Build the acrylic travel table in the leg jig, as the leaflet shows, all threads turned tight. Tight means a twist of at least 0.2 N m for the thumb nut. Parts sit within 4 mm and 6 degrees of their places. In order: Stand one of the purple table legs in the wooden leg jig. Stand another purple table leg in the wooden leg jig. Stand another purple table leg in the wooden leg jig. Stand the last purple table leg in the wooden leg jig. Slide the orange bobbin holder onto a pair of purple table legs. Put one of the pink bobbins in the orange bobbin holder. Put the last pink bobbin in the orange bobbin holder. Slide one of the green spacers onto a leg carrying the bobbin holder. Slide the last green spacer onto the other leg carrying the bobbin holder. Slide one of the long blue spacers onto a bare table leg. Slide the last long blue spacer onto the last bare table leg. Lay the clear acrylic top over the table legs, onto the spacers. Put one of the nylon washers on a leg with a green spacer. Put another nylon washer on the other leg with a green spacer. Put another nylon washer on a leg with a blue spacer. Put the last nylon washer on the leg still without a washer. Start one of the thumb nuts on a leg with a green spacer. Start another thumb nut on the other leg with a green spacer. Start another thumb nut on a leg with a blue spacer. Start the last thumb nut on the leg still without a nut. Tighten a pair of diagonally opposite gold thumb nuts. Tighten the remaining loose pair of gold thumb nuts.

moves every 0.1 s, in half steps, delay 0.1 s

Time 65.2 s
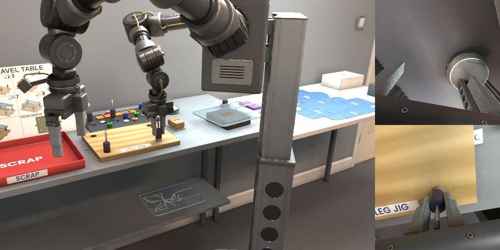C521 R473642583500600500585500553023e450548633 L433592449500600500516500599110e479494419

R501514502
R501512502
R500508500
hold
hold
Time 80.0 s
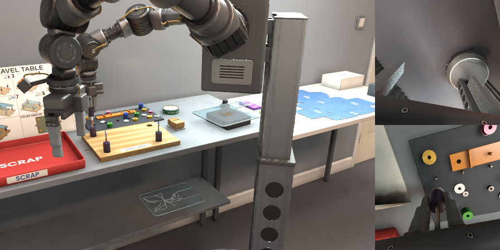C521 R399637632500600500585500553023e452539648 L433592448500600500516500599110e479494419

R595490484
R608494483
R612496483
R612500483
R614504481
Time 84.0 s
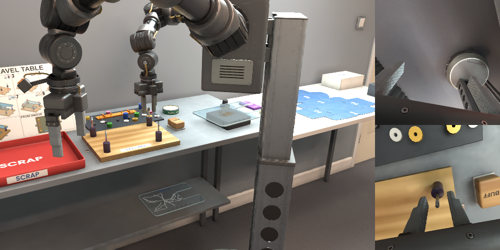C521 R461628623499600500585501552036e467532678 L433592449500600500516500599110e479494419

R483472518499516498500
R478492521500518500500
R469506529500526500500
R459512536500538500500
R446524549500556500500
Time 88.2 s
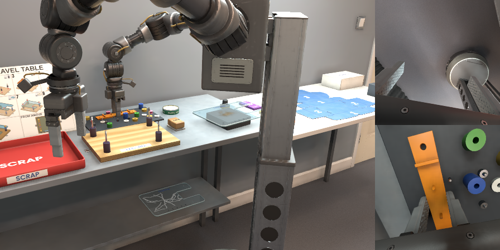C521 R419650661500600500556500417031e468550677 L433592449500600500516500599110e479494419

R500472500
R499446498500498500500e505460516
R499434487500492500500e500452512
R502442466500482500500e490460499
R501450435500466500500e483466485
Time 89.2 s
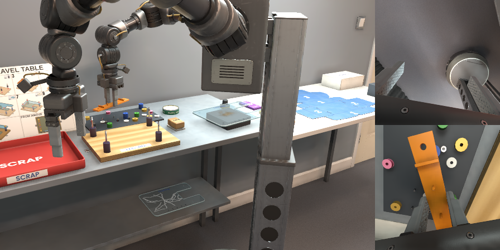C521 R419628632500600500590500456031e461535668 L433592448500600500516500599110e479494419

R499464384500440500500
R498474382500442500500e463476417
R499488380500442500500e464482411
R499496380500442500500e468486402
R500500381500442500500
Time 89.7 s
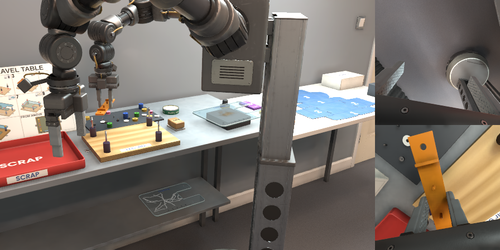C521 R419623602500600500600500506031e452529647 L433592448500600500516500599110e479494419

R499498380498442501500
R499500384500444500500
R499500398500452500500
R500506429500466500500
R500512462498482501500
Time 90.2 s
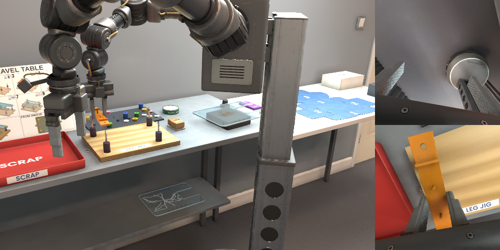C521 R419623576500600501588500548031e449529623 L433592448500600500516500599110e479494419

R500510488
R500504500498498501500
hold
hold
hold
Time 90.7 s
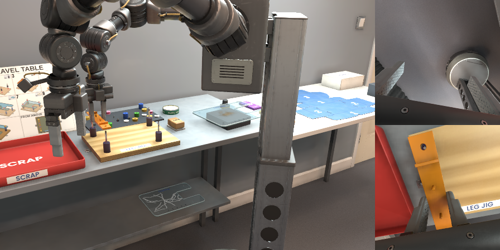C521 R419624574500600500586501551031e449530622 L433592449500600500516500599110e479494419

hold
R500506500
R501514502
R501518502
R500520500
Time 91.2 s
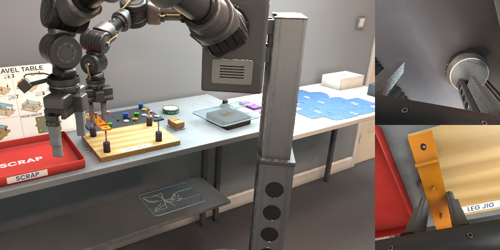C521 R419627574500600500586501551031e448532621 L433592449500600500516500599110e479494419

R500534500
R502550499
R500552500
R500546500
R500528500
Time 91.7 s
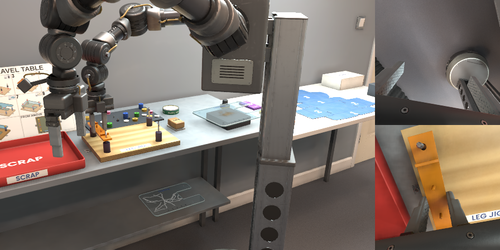C521 R419637574500600500586500551031e449539619 L433592449500600500516500599110e479494419

R500510500500500500500
hold
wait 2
R501502502500500500511
hold
hold
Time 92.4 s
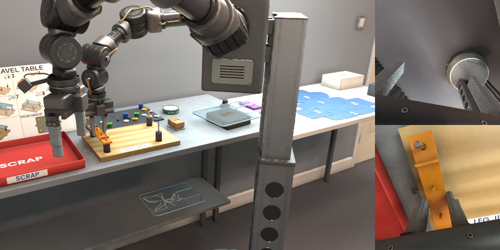C521 R419638574500600500586500551031e449540619 L433592449500600500516500599110e479494419

hold
hold
hold
hold
hold
hold
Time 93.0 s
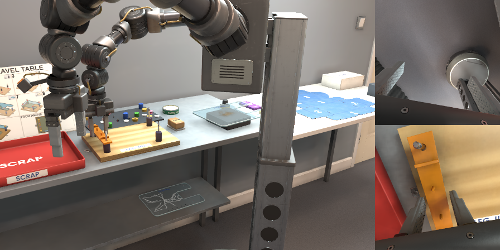C521 R419639574500600500586500551042e449540619 L433592449500600500516500599110e479494419

hold
R500474500
R500452504500500500487e497458509
R506450517e497456525
R516468532
R526486555
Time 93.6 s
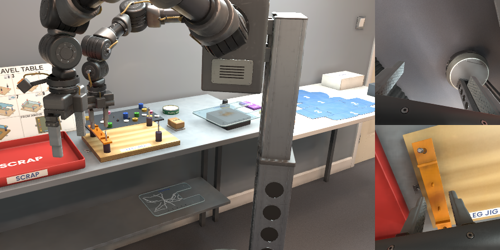C521 R420631576500600500586500551032e448534622 L433592448500600500516500599110e479494419

R531500578
R538510597
R544514605
R547516610
R548518612e534496604
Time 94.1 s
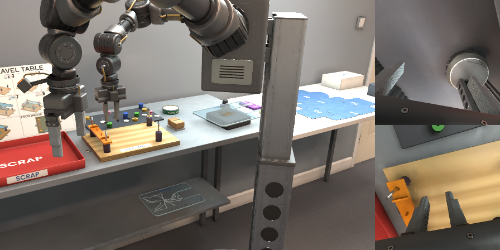C521 R429632601500600500586501551029e452533649 L433592449500600500516500599110e479494419

R547518610e538498599
R545518611502498499500e543502596
R547518610e549506595
R547518610e558506594
R547516610e564502592
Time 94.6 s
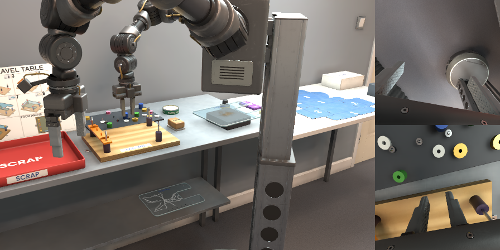C521 R439636626500600500586500552029e461534669 L433592448500600500516500599110e479495419

R547518610e567502585
R547518610e570504579
R546518608e581512581 Le500500500
R547520610e587520577
R544520605e586516568
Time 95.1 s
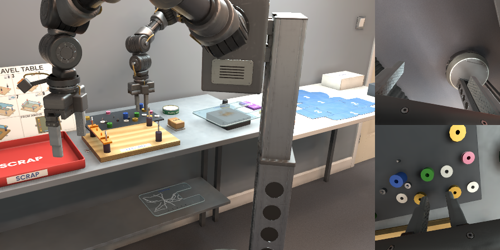C521 R452642656500600500586500552029e483536695 L433592448500600500516500599110e479494419

R535518587500498500500
R527514564
R513508532
R505502511
hold
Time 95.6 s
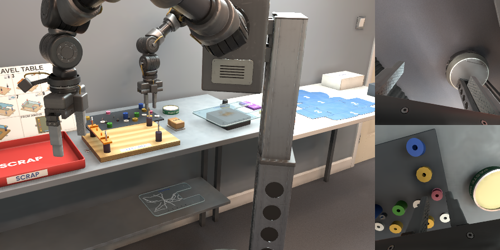C521 R458645670500600500585500553029e494538703 L433592449500600500516500599110e479494419

hold
hold
R500514500
R499528498
R499530498
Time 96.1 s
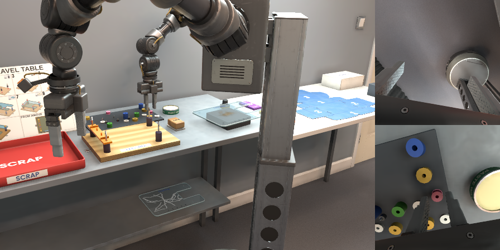C521 R458647670500600500585500553029e493539702 L433592449500600500516500599110e479494419

R499522498
R500512500
hold
hold
R500500500500500500486
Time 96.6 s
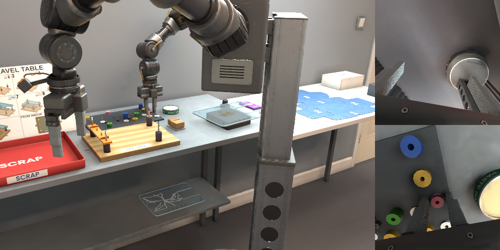C521 R457650670500600500585500552029e492541702 L433592449500600500516500599110e479494419

hold
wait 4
R500498500500500500494
hold
hold
hold
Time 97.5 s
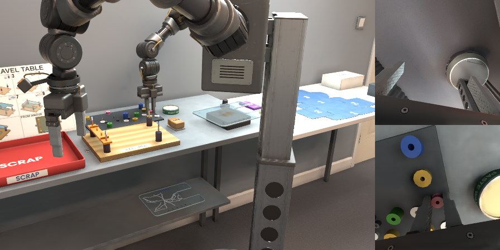C521 R457650670500600500585500552019e492541702 L433592449500600500516500599110e479494419

R501478497
R497458492
R488456474
R479468452
R465478427e442488461
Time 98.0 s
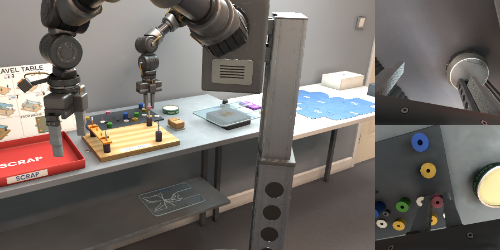C521 R455643665500600500585500552019e490538700 L434592449500600500516500599110e479494419

R456480409e428492447
R451482398e419494433
R451482394e419494426
R450484397
R451482398
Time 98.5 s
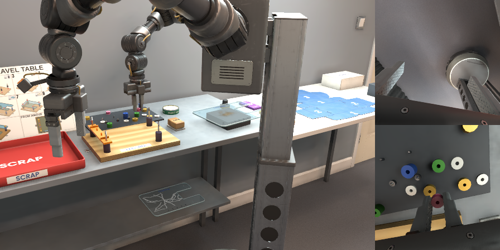C521 R445639643500600500585500552019e475536688 L433592449500600500516500599110e479494419

R450480397
R450482397
R451484398
R450482397498498501500e449492406
R452482395e453490402
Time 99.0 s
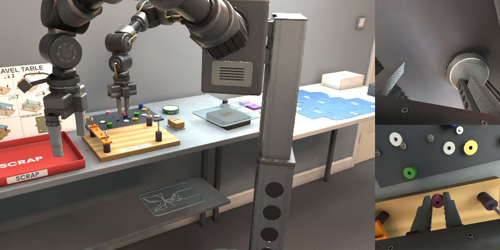C521 R433634617500600500585500553019e460536666 L433592449500600500516500599110e480495419

R450482397
R453486402
R458486413
R470490434
R478494455
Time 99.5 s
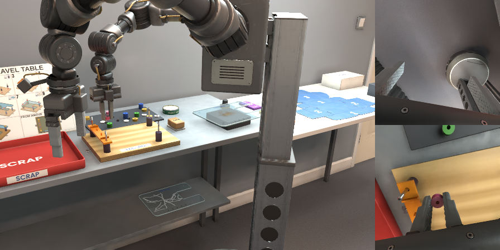C521 R421630591500600500585500553019e450534638 L433592448500600500516500599110e479494419

R480496458
R477498453
R479504452
R482510461
R490508478
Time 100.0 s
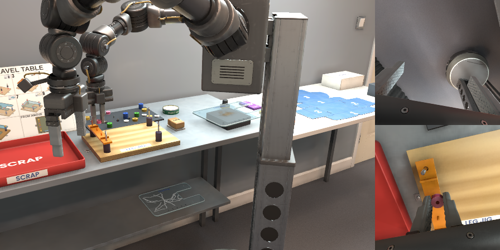C521 R416631581500600500585500553019e449536626 L433592448500600500516500599110e479494419

R496504493
R499500503
hold
hold
R500506500
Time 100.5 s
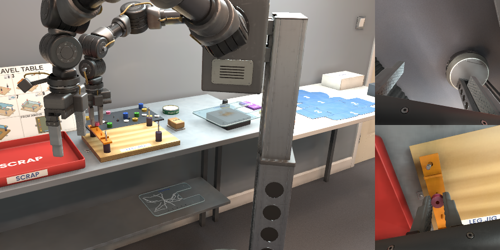C521 R416631580500600499585500553019e449537625 L433592449500600500516500599110e479494419

R498514501
R499518503
R501518502
R501518502
R500518500
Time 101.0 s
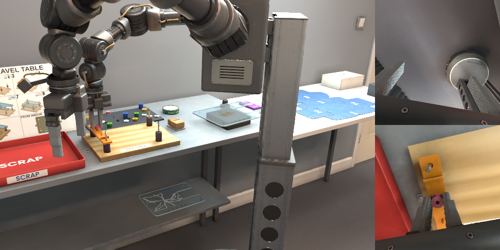C521 R416635580500600499585500553019e449539624 L433592449500600500516500599110e479494419

R500510500
hold
hold
hold
R500500500500500500510
R500500500500500500509
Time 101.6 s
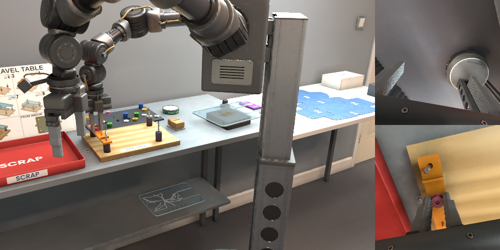C521 R415636580500600500585500553019e449540624 L433592449500600500516500599110e479494419

hold
hold
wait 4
R499476503
R500452507
R499442517500504500500e498456523
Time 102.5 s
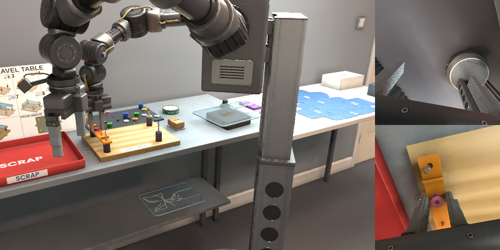C521 R415635580500600500585500553028e449540624 L433592448500600500516500599110e479494419

R501452531500510500500e502460532
R498464549500514500500
R494472561500514500500
R494486565502512499500
R496498567502512499500
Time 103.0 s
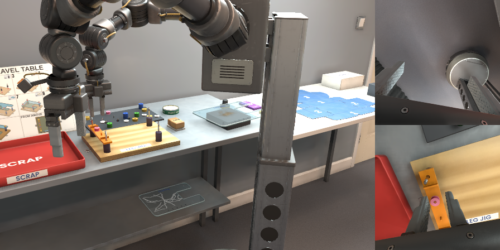C521 R415624589499600500589501546028e449531634 L433592448500600500516500599110e479494419

R495510574500516500500
R495520584500520500500
R493528597500524500500
R493532607500524500500
R492534610500524500500
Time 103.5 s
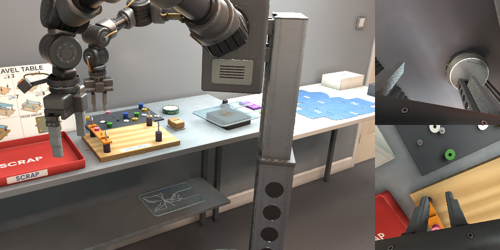C521 R413627609500600500595500532028e452533648 L433592448500600500516500599110e479494419

R492534610500524500500
R493534607500524500500e524514551
R493532607500524500500
R491532608500524500500
R492534610500526500500
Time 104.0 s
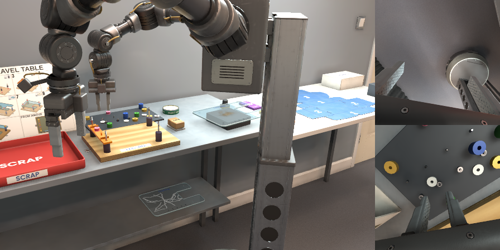C521 R411635636500600500599500512028e458538663 L433592449500600500516500599110e479494419

R494534609501524502500
R492532602501522502500
R495526584500518500500
R496518560500514500500
R499510532
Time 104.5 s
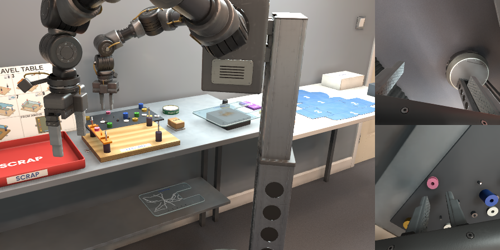C521 R408644663500600499600500491028e462545669 L433592449500600500516500599110e479494419

R499502510
hold
hold
R500500500
R500508500
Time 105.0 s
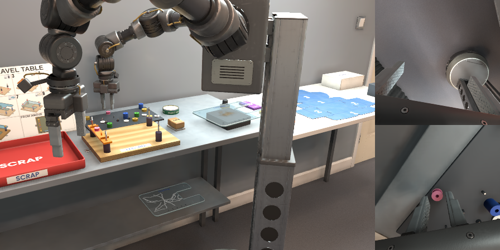C521 R408644666500600500599500489028e462546669 L433592449500600500516500599110e479494419

R499522498
R499528498
R499526498
R500516500
R500508500
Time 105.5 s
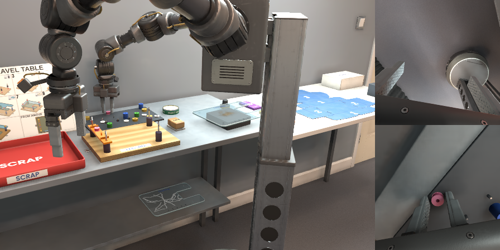C521 R408650666500600500599500489028e462550667 L433592449500600500516500599110e479494419

hold
hold
R502500499500500500486
hold
hold
hold
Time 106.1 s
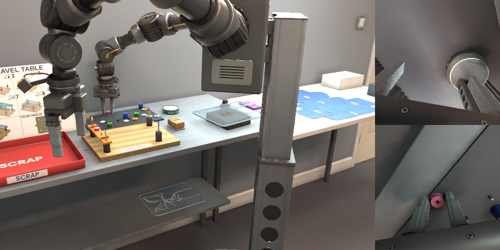C521 R408650666500600500599500489024e462550667 L433592449500600500516500599110e479494419

hold
hold
R500500500500500500494
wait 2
R501480494
R503462482
R506460461500494500500
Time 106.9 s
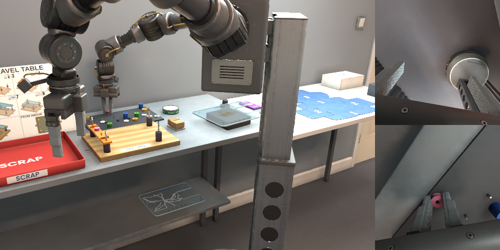C521 R408647664500600500599500489019e462547669 L433592449500600500516500599110e479494419

R509470437500486500500
R512476411500480500500e492474491
R514476391500478500500e483472478
R515476383500476500500
R515474383500476500500
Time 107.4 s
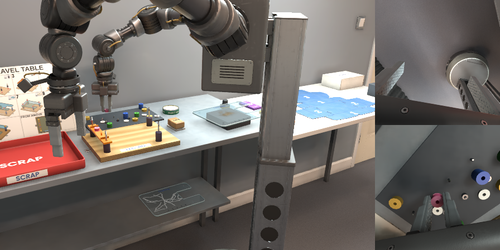C521 R411641645500600500600500503019e461542667 L433592449500600500516500599110e479494419

R517474382499476498500
R518474384499476498500
R515474383500478500500
R516474385500478500500
R514476389499476498500
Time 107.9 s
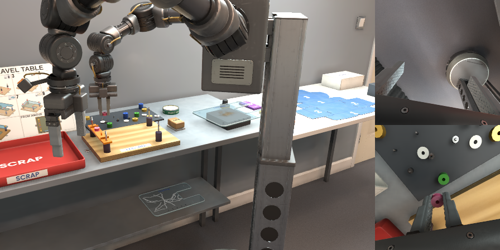C521 R415634615499600500597500523019e455538656 L433592449500600500516500599110e479494419

R515478398499476498500e476484430
R513484416500482500500
R511488431500488500500
R507494448500492500500
R506496451500492500500
